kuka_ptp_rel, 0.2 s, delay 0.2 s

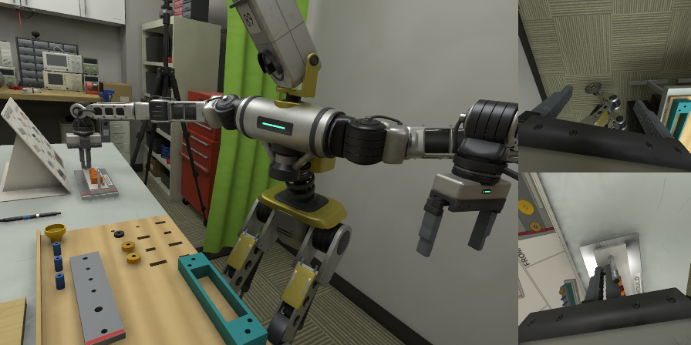R joints 52 77 -51 35 -97 85 -120, 311 -725 49, 0 0 -100, -97 25 0, 6. L joints 81 128 -64 133 -73 99 -113, 170 450 206, 0 0 -100, 86 -51 0, 110. Torso joints 311. Base. Camera 743 481 441, -74 -60 -30, -65 75 11

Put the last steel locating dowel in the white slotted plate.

R: PTP_REL {A1 0.02, A2 -0.05, A3 -0.01, A4 -0.07, A5 -0.02, A6 -0.02, A7 -0.03}
R: GRIP(0.4)
